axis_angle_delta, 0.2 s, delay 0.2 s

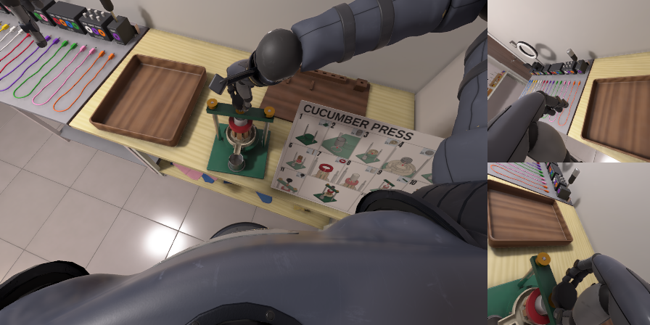R 466 -81 235, 0 0 -100, 96 29 0, 39, tips 15 20 124, 24 73 125, 6 73 125, -10 43 56, -22 42 50. L 551 268 430, 1 0 -100, -97 -26 -1, 96, tips 15 12 123, 21 -106 124, 4 -106 125, -13 -107 122, -28 -104 102. Base. Head -12 66. Camera 108 -13 652, 40 -8 -91, -21 -98 0

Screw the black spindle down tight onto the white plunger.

right position: 0.1 0.0 -0.1; rotation: 0.00 0.00 -1.00 52.1; gripper: 2.4; thumb: 0.3 2.3 -0.5; index: -0.1 -1.1 -0.2; middle: 0.1 -1.1 -0.3; ring: 0.0 -0.1 0.0; little: 0.1 0.0 0.0
left position: 0.0 0.1 0.0
base: 0.0 0.0 0.0
